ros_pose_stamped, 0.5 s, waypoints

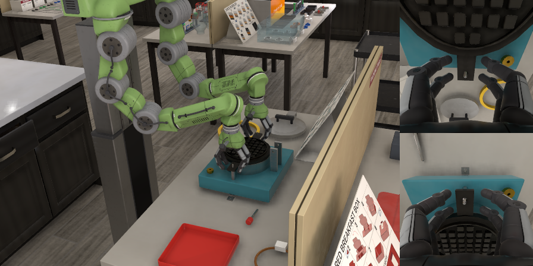R 441 -86 126, 0 0 -100, -100 -1 0, 51, tips 19 -33 146, 18 33 146, -18 34 146, -18 -34 146. L 444 165 125, 0 0 -100, -100 -1 0, 50, tips 18 33 147, 18 -33 147, -18 -33 146, -18 32 147. Base. Camera 1061 -1465 1092, -42 77 -48, 89 44 -7
right_pose: {position: {x: 0.4413, y: -0.0855, z: 0.1256}, orientation: {x: -0.712, y: 0.702, z: -0.001, w: 0.001}}
right_gripper: {position: 0.0505}
right_thumb: {thumb_x: 0.0187, thumb_y: -0.0333, thumb_z: 0.1463}
right_index: {index_x: 0.0184, index_y: 0.0332, index_z: 0.1462}
right_middle: {middle_x: -0.0184, middle_y: 0.0336, middle_z: 0.1463}
right_ring: {ring_x: -0.0184, ring_y: -0.0336, ring_z: 0.1462}
left_pose: {position: {x: 0.4436, y: 0.1654, z: 0.1254}, orientation: {x: 0.711, y: -0.703, z: 0.001, w: 0.001}}
left_gripper: {position: 0.0500}
left_thumb: {thumb_x: 0.0182, thumb_y: 0.0331, thumb_z: 0.1469}
left_index: {index_x: 0.0184, index_y: -0.0329, index_z: 0.1465}
left_middle: {middle_x: -0.0184, middle_y: -0.0330, middle_z: 0.1465}
left_ring: {ring_x: -0.0184, ring_y: 0.0324, ring_z: 0.1468}
base: {forward: 0.0000, left: 0.0000, turn_left: 0.000}

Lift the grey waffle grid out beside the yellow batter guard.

right_pose: {position: {x: 0.4424, y: -0.0853, z: 0.1245}, orientation: {x: -0.712, y: 0.702, z: -0.001, w: 0.001}}
right_gripper: {position: 0.0139}
right_thumb: {thumb_x: 0.0188, thumb_y: -0.0191, thumb_z: 0.1450}
right_index: {index_x: 0.0184, index_y: 0.0175, index_z: 0.1443}
right_middle: {middle_x: -0.0184, middle_y: 0.0174, middle_z: 0.1444}
right_ring: {ring_x: -0.0184, ring_y: -0.0180, ring_z: 0.1444}
left_gripper: {position: 0.0138}
left_thumb: {thumb_x: 0.0182, thumb_y: 0.0164, thumb_z: 0.1442}
left_index: {index_x: 0.0184, index_y: -0.0153, index_z: 0.1437}
left_middle: {middle_x: -0.0184, middle_y: -0.0159, middle_z: 0.1436}
left_ring: {ring_x: -0.0184, ring_y: 0.0144, ring_z: 0.1435}
base: {forward: -0.0001, left: 0.0001, turn_left: 0.000}
